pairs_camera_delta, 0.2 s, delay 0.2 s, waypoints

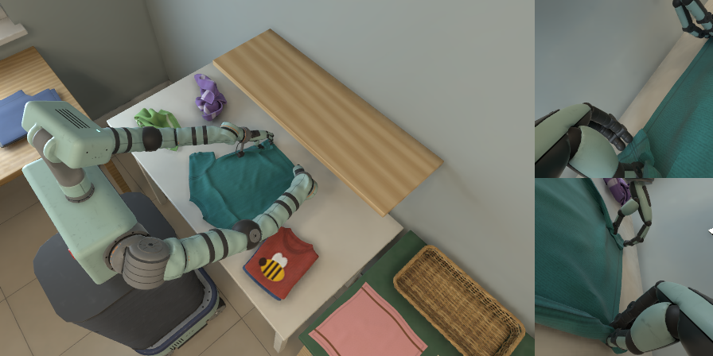R 132 2 1462, 23 31 92, -23 -90 37, 0, tips 12 30 106, 18 41 105, 3 42 107. L -5 -140 1545, 30 37 88, -87 48 9, 25, tips 13 -21 104, 18 -59 105, 4 -59 105. Base. Camera 1276, 0 -51 -86

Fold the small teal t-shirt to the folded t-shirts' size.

R: position x=+0 y=+0 z=+0 rotation rx=-0.1 ry=-0.2 rz=+0.0 thumb thumb_x=+5 thumb_y=+40 thumb_z=-24 index index_x=-5 index_y=-26 index_z=-16 middle middle_x=+1 middle_y=-15 middle_z=-9 | L: position x=-1 y=-6 z=-7 grip=+6 thumb thumb_x=+0 thumb_y=+6 thumb_z=+1 index index_x=+0 index_y=+0 index_z=+0 middle middle_x=+0 middle_y=+0 middle_z=+0 | base forward=+0 left=+0 turn_left=+0.0
